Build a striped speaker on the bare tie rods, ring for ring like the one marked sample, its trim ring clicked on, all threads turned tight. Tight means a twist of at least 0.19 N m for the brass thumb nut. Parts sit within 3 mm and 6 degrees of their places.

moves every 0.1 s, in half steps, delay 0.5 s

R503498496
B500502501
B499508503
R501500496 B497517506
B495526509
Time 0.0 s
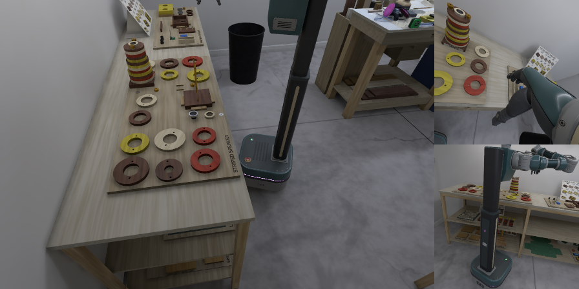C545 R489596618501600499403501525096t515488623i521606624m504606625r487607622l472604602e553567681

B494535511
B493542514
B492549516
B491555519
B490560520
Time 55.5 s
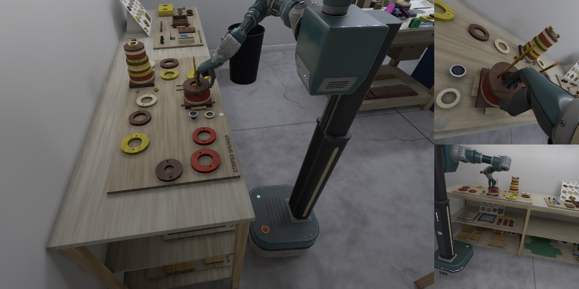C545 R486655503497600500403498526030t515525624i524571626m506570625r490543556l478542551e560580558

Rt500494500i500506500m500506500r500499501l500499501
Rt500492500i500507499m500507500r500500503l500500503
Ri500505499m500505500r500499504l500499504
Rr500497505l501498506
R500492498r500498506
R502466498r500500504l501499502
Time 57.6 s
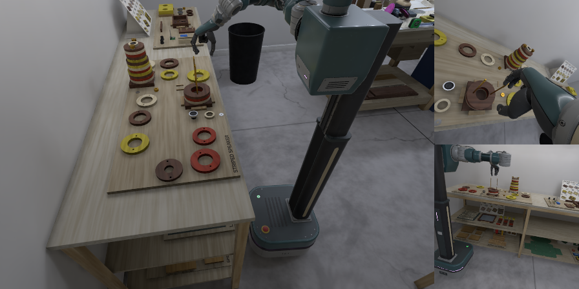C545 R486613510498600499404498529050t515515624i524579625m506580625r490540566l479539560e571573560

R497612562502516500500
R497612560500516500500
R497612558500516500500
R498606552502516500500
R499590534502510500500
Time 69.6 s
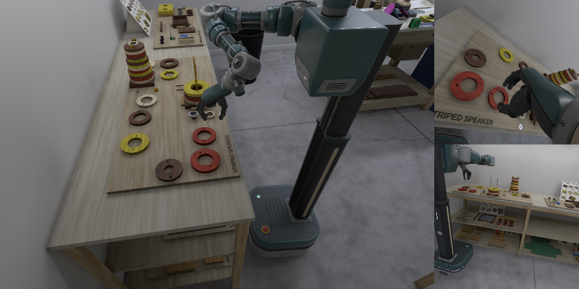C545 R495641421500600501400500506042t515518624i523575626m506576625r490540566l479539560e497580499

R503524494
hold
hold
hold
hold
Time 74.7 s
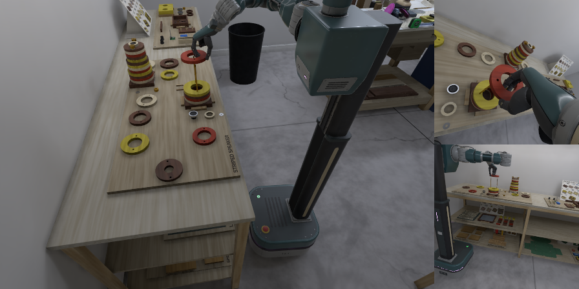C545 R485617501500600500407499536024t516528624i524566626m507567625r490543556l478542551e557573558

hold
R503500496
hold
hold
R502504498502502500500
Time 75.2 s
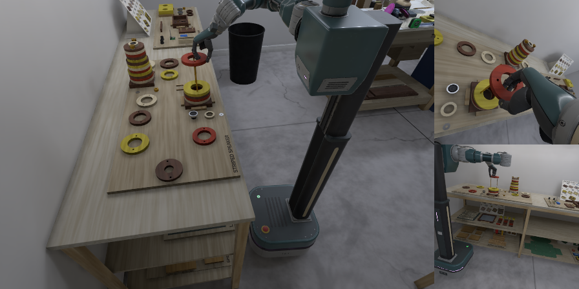C545 R485620501499600500407499537024t516528624i524566626m506567625r490543556l478542551e558573558

R503508496504502503500
R503510496
R503506496502500500500t502517495m500492497
hold
R501502496
R500502498
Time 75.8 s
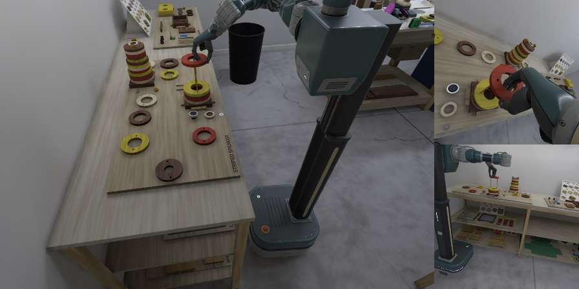C545 R485621501499600501407499538024t516528624i524566626m506567625r490543556l478542551e557573558

R500500500
R502500500t502519494m499492497
R504500499
hold
R505498495t503520494i498489497m499491497
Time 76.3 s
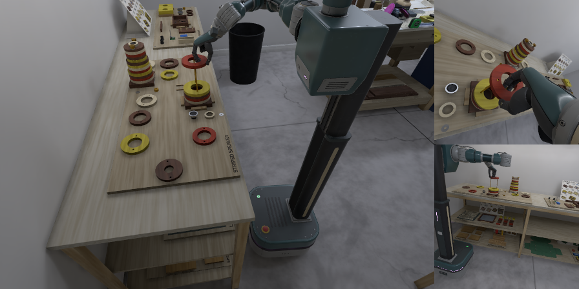C545 R485623501498600502408498538024t516527624i524566626m507567625r490543556l478542551e556574558

R503502496
R503504496
R502502498
hold
hold
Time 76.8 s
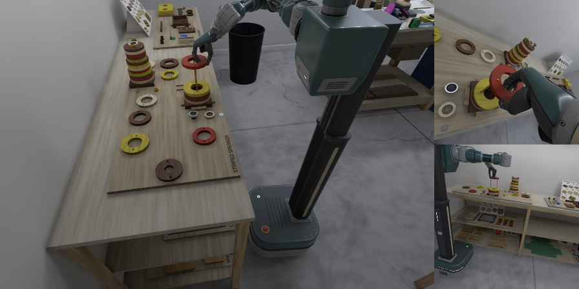C545 R485623501499600502407498538024t516528624i524566625m506567625r490543556l478542551e557574558

R502530498
R502564498
R502588498
R502592498
R504588499
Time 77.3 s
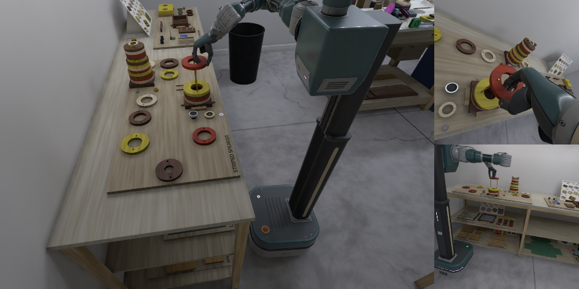C545 R485624501499600502407498538024t516528624i523566626m506567625r490543556l478542551e557574558

R504578499t502515496i499491498m500493497e488512496
R503558496t500505499i500497499m500498499
R503536496t500499500i500501500m500501500
Rt500499500i500501500
R502502498t500498500i500502500m500502500
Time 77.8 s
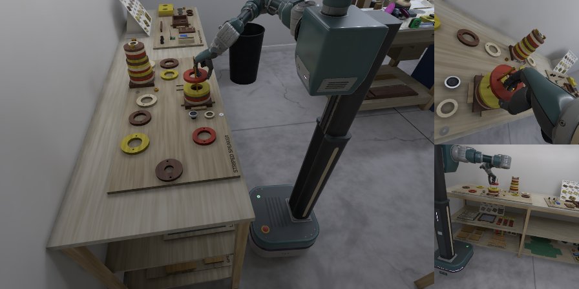C545 R485643501499600503407498538024t516528624i523566626m506567625r490543556l478542551e555578557

Rt500498500i500502500m500502500
Rt500494500i500506500m500506500r500499501l500499501
Rt500493500i500507500m500507500r500499502l501497503
Rm500505500r500498506l501498505
Rr500499504
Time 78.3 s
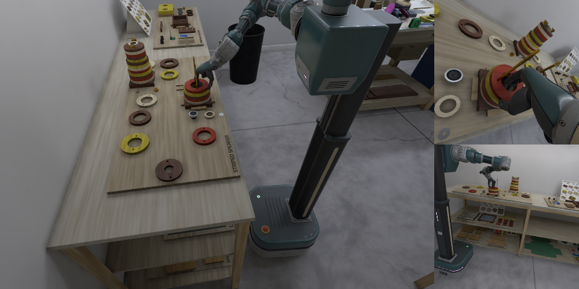C545 R485654501499600503407498538028t515526624i524568626m506568625r490543556l478542551e552580556

R502494498r500497504l500500503
R502472498r500499505
R502444498l500500502
R502422498
R502410498l501500502
R502404498r500500501
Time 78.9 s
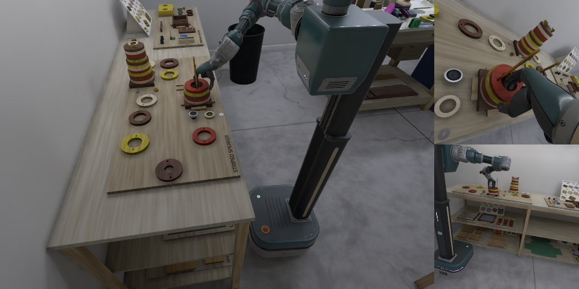C545 R485654501499600503407498538042t515518624i524576626m506576625r490541561l479539555e552580556

R502404498l500500502
R502406498l500500501
R502410498
R502424498
R502442498
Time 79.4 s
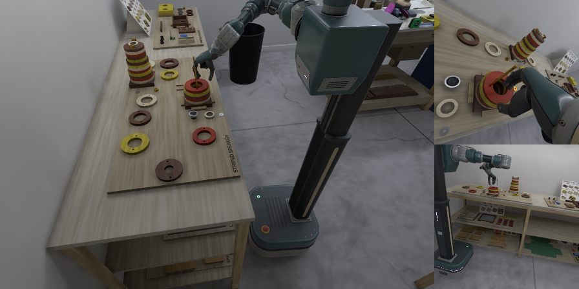C545 R485639501498600502408498538043t515518624i524576626m506576625r490540565l478539558e556577557

R502468498
hold
R503498496
hold
hold
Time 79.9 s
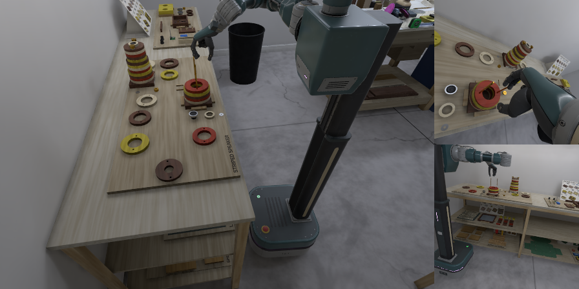C545 R485616501498600502407497538043t515518624i524576626m506576625r490540566l479539559e557573558

B500497500
B501491500
B501484500
B502477500
B502471499
B503466499
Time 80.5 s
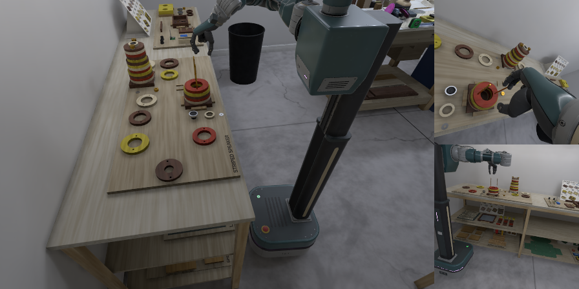C545 R485612501498600502407498538043t515518624i524576626m506576625r490540566l479539559e556572558

B503462499
B504458500
B504455500
B504452499
B504451499
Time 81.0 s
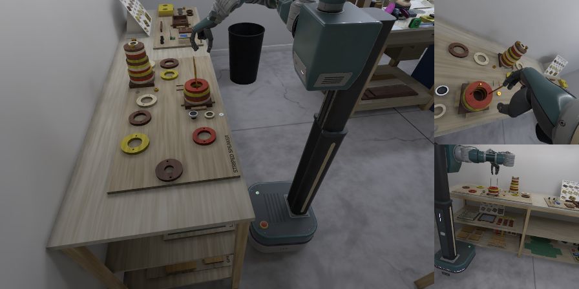C545 R484612510498600502407498538043t515518624i524576626m506576625r490540566l479539559e556572567

B504450499
B504450499
B504451499
B504454499
B504457499
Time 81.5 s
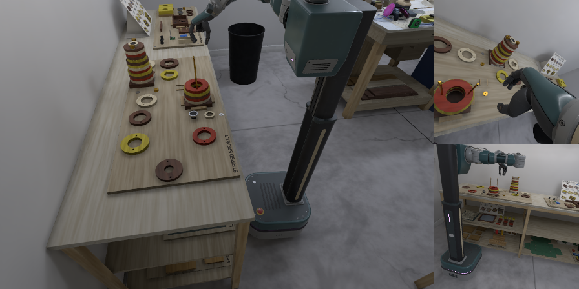C545 R481612533499600502408498538043t515518624i524576626m506576625r490540566l479539559e553572589

B503461499
B503465500
B502470500
B502476500
B501482499
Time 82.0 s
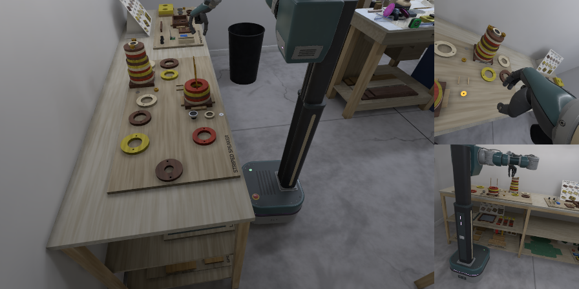C545 R478612559498600502408498538043t515518624i524576626m506576625r490540566l479539559e549572615

B501489500
B500495500
hold
hold
hold
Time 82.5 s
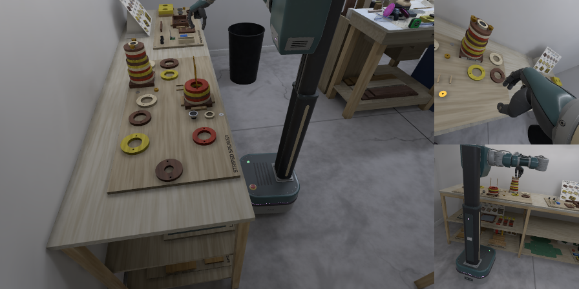C545 R475612577498600502408498539043t515518624i524576626m506576625r490540566l479539559e547572632

hold
R475516506500498500500i500499500
R444534512500496500500
R417552516500494500500
R404560520498492500500
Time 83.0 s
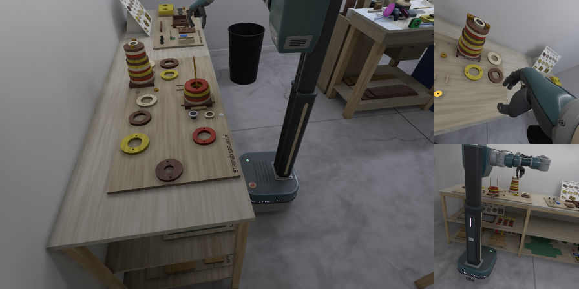C545 R475611579498600502408498539043t515518624i524576626m506576625r490540566l479539559e547572635

R398564523498492500500
R398564523500492500500
R398564523500492502500e445512476
R398564523500492502500e444518471
R396562523500492502500e442524467
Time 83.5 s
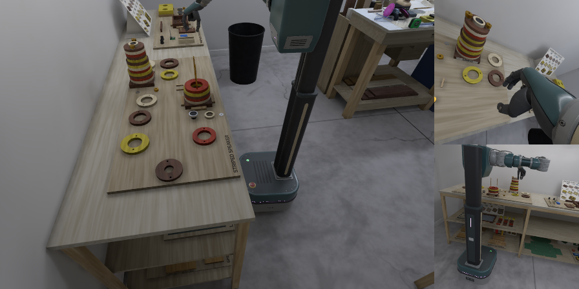C545 R465618582499600502407498536043t515518624i524575626m506576625r490540566l479539559e543574634

R396564521500492502500e433526458
R396564523500492502500e432526452
R398564523500492502500e430528443
R400564522500492502500
R408562519500492502500
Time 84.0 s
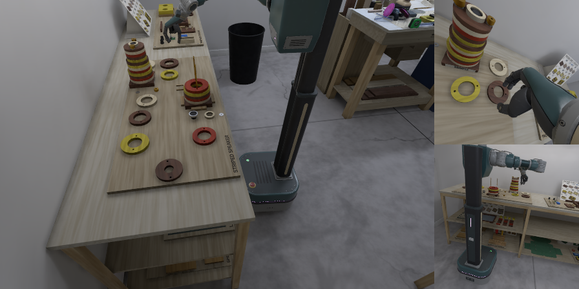C545 R437635589500600501404500529043t515518624i524575626m506576625r490540566l479539559e529578628

R437560513
R467552507
R490530503
hold
R503498496500500502500
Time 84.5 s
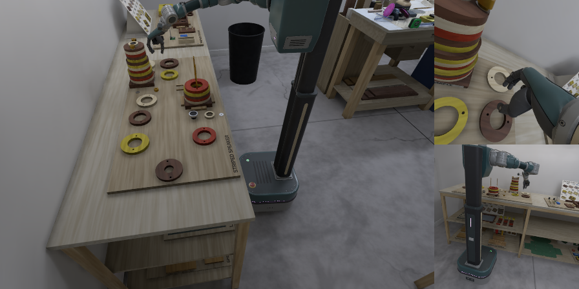C545 R410653596501600500402501522043t515518624i524575626m506576625r490540566l479539559e511585614

hold
hold
hold
R504498499
hold
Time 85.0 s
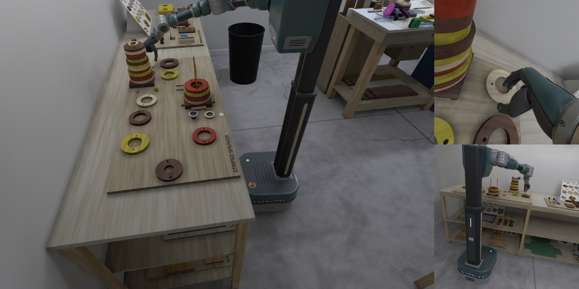C545 R400664598500600500402500520043t515518624i524575626m506576625r490540566l479539559e503592604

R506496499
hold
hold
hold
R502514498
R502530498
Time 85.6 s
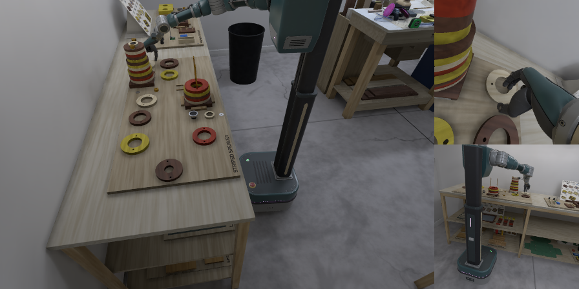C545 R400664598500600500402500520043t515518624i524575626m506576625r490540566l479539559e503592604

R502534498
R502528498t500503500i500496500m500497500
R504524499t500508500i500494500m500491500
R504522499t500511500i500494500m500489500
R502514498t500504500i500494500m500494500
Rt500504500i500494500m500500499
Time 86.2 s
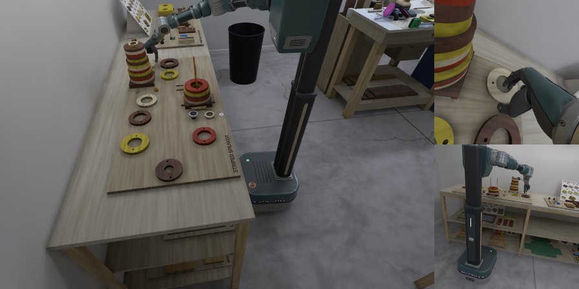C545 R401667598500600500402500520043t515518624i524575626m506576625r490540566l479539559e503594603

Rt500507498i500496499m500496498r500500499
R505498497t502522493i499491497m499489496r500500497l500500498
Rt503526491i498489496m499487495l501500497
Rt502523492m499488496r500500497
R505492497i498488497m500487496r500500497l501501497
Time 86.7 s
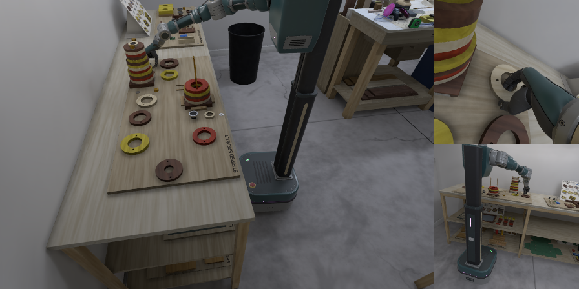C545 R400674598500600500402500520028t515525625i524568626m506567626r490540566l479539559e502597601

R505464497r500500497
R509432495t502522493m500488496r500500497l500500498
R522406487i499488496r500500497l500500498e520448543
R540394474500502500500t502520494i499489496l500500498
R556392462500504500500r500501497l500501498
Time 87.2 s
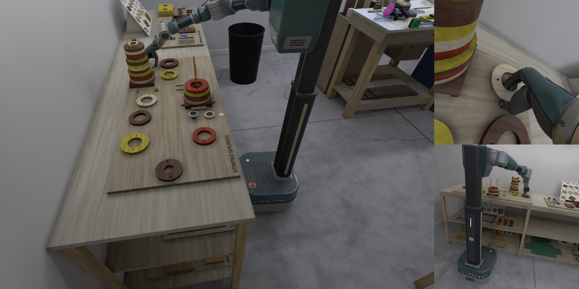C545 R400674598500600500402500520024t515528624i523567625m506566625r490540563l479539557e502597600

R565394455500504500500t502522493i499489497m499488495l500501498
R568396451500504498500i499488497m499488495
R568396451500504498500t501523493r500501499l500501499
R568396449500504498500e527462524
R571398446500504500500t501522493r499502499e521460519
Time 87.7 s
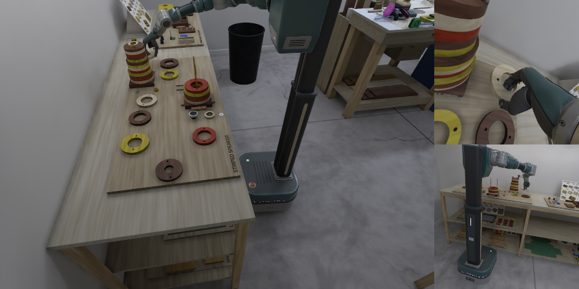C545 R406654595500600500402500521024t515528624i523566625m507566625r490540559l479540553e507588610

R574410436500504500500t501521494i499489497
R578426426500504498500t501520494i499490497m499489496
R578444412498504498500
R579462400498504498500t501519494i499491497m500490496
R580480393500504498500e469484475
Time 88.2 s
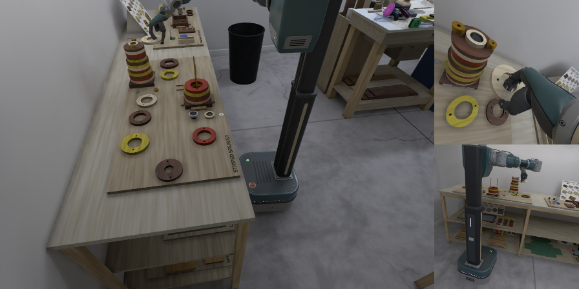C545 R423627583499600500403499524024t515527624i523566625m506566625r490541557l478541551e517577620

R577492390500504498500
R577498390500504498500t501521493i499490497m499489495
R577500388500504498500t501523493i499489497m499488495
R577500388500504498500t502524492e437488432
R577500388500504500500i499488497m499487495e435484420
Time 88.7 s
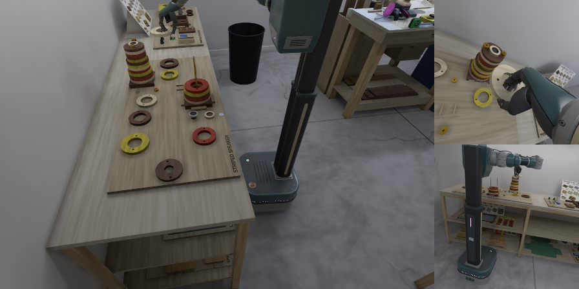C545 R443612561499600500404499528024t515527624i523566625m506566625r490542556l478542551e517571621

R577500390500504500500e440454410
R577500390500504498500e449420395
R574500394500504498500t501523493i498489497m500488495e463396383
R571504399500504500500t501522493e476402377
R556514423t501521494i499490497m500489496e485442399
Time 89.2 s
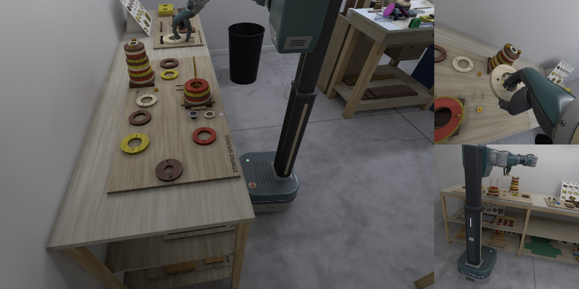C545 R462611533500600500405500532024t515527624i524566625m506566625r490542556l478542551e504568608

R538522447500502500500t501519494i499491497
R520522475m499490496
R507518493t501518495i499492498
Rt501519495i499491498
R502502498t501521493i499490497m499488495
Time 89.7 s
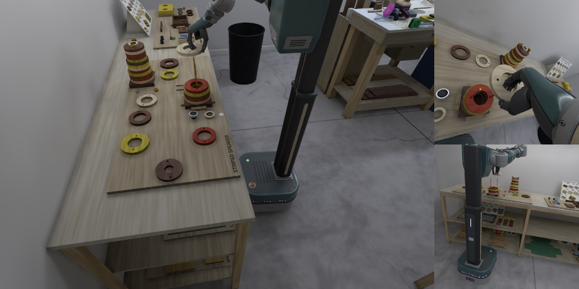C545 R481612506499600500407499535024t515527624i523566625m507566625r490542556l478542551e492548578

hold
Rt501521494
hold
Rt501522493
hold
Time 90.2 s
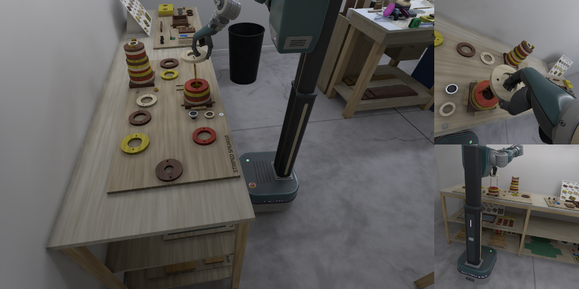C545 R484617502500600500407500536024t515527624i523566626m506566625r490542556l478542551e489547569

R500500498
Rt501521493m500489495
hold
hold
R503508496502496500500
R503516494504494499500t502522493m499488495
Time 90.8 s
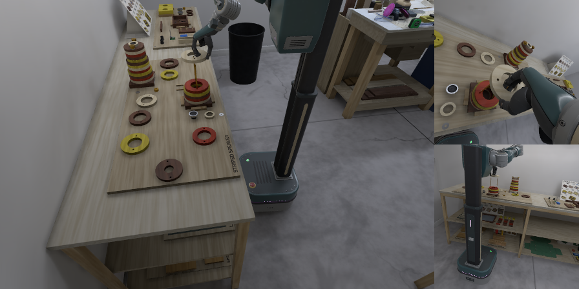C545 R484617501500600500407500536024t515527624i523566625m506566625r490542556l478542551e489548569

R503520494t502523493i499489497
R503516496
hold
hold
hold
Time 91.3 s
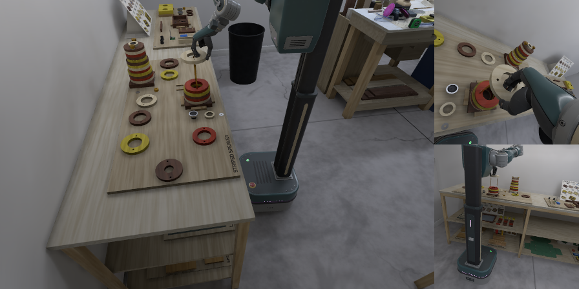C545 R484618501500600501406500535024t515527624i523566625m507566625r490542556l478542551e489548569

R502504498498500502500t501521493i499490497
R502510498
R504512501
R504508499500498502500t502522493
R503504496
R501500494
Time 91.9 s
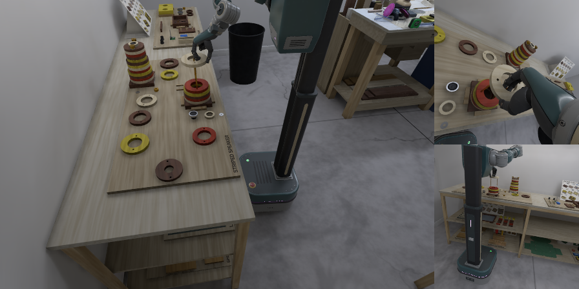C545 R484621501501600501406500534024t515527624i524566625m506566625r490542556l478542551e488550568

R501500496
R502500500
R504500503
hold
R507500497
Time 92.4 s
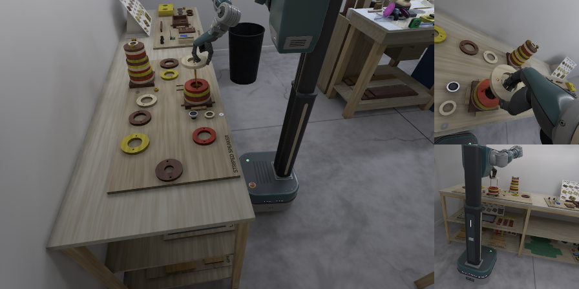C545 R484623501499600500406499533024t515527624i524566625m506566625r490542556l478542551e488551568

hold
R503502496
R501504496
hold
R502500498
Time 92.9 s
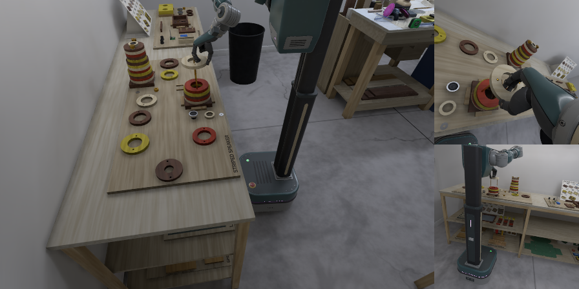C545 R484623501499600500406499533024t515527624i524566625m506566625r490542556l478542551e488552568

hold
hold
R502528498
R502558498e492528487
R502580498
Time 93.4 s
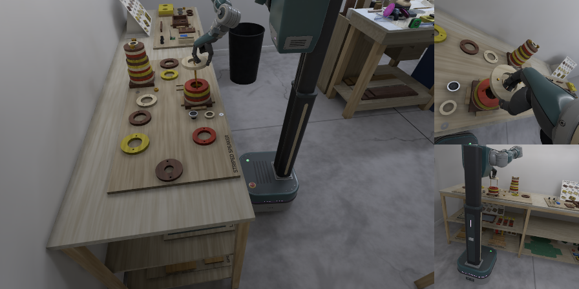C545 R484624501499600500406499533024t515527624i524566625m506566625r490542556l478542551e488552568

R503582496
R503578496
R502566498t501517495i499492498m500490496
R502548498t500506499i500497499m500497499
R502530498t500499500i500501500m500501500
R502514498t500499500i500502500e498502498
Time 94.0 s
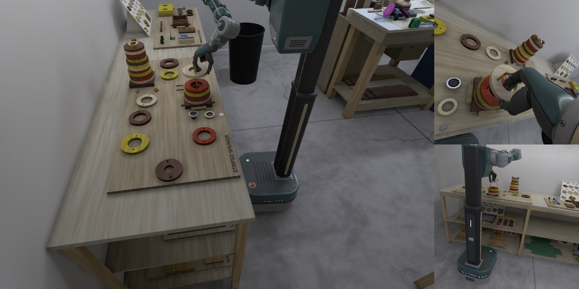C545 R484637501500600501406499533024t515527624i524566625m506566625r490542556l478542551e486557566

Rt500498500i500502500m500502500
Rt500498500i500502500m500502500
Rt500495500i500505500m500506500r500499501l500499501
Rt500493500i500507500m500507500r501497503l500499504
Rm500506500r500498506l500499503
